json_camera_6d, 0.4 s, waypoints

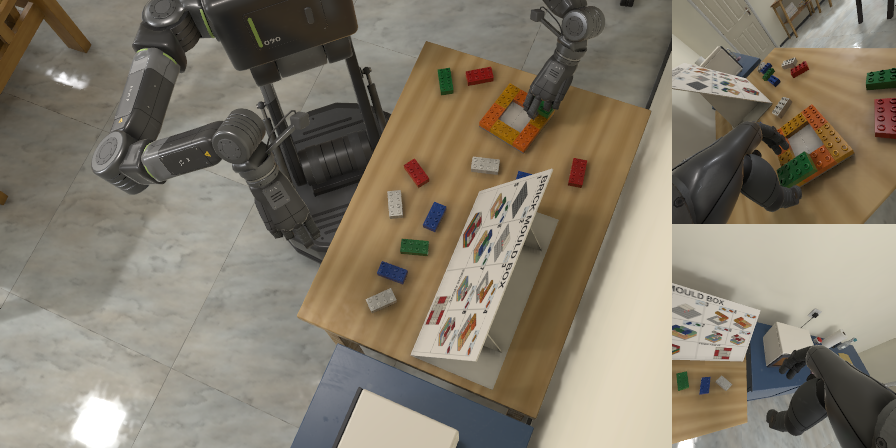R -65 -4 1465, 14 33 93, 51 78 -36, 54, tips 15 12 124, 23 81 125, 6 81 125, -10 40 66, -22 39 59. L 480 -291 1889, 15 33 93, 62 -77 17, 55, tips 15 -12 124, 24 -81 125, 6 -82 125, -10 -40 65, -21 -39 59. Base. Camera 1801, -15 -33 -93
{"right": {"position": [-0.065, -0.004, 1.465], "rotation": [0.850, -0.524, 0.056, 0.507, 0.784, -0.359], "gripper": 0.054, "thumb": [0.015, 0.012, 0.124], "index": [0.023, 0.081, 0.125], "middle": [0.006, 0.081, 0.125], "ring": [-0.010, 0.040, 0.066], "little": [-0.022, 0.039, 0.059]}, "left": {"position": [0.480, -0.291, 1.889], "rotation": [-0.771, -0.553, 0.318, 0.620, -0.766, 0.170], "gripper": 0.055, "thumb": [0.015, -0.012, 0.124], "index": [0.024, -0.081, 0.125], "middle": [0.006, -0.082, 0.125], "ring": [-0.010, -0.040, 0.065], "little": [-0.021, -0.039, 0.059]}, "base": [0.000, 0.000, 0.000]}

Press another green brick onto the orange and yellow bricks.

{"right": {"position": [-0.065, -0.005, 1.465], "rotation": [0.850, -0.525, 0.055, 0.507, 0.783, -0.359], "gripper": 0.054, "thumb": [0.015, 0.012, 0.124], "index": [0.024, 0.082, 0.125], "middle": [0.006, 0.081, 0.125], "ring": [-0.010, 0.040, 0.066], "little": [-0.022, 0.040, 0.059]}, "left": {"position": [0.460, -0.273, 1.877], "rotation": [-0.794, -0.524, 0.310, 0.590, -0.787, 0.182], "gripper": 0.045, "thumb": [0.015, -0.017, 0.124], "index": [0.024, -0.076, 0.125], "middle": [0.006, -0.077, 0.125], "ring": [-0.010, -0.040, 0.066], "little": [-0.022, -0.039, 0.059]}, "base": [0.000, 0.000, 0.000]}
